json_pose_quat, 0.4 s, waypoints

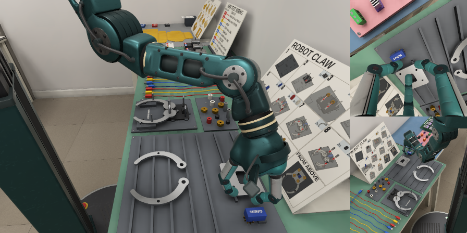R 279 -438 66, 0 1 -100, -3 100 1, 32, tips 0 -24 153, 21 12 153, -21 12 153. Base. Camera 17 -581 446, 43 69 -58, 84 -54 -2
{"arm": {"position": [0.279, -0.438, 0.066], "rotation": [0.002, 0.017, -1.000, -0.004], "gripper": 0.032, "thumb": [0.000, -0.024, 0.153], "index": [0.021, 0.012, 0.153], "middle": [-0.021, 0.012, 0.153]}, "base": [0.000, 0.000, 0.000]}

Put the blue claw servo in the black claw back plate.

{"arm": {"position": [0.274, -0.469, 0.049], "rotation": [0.001, 0.011, -1.000, 0.000], "middle": [-0.022, 0.013, 0.153]}}
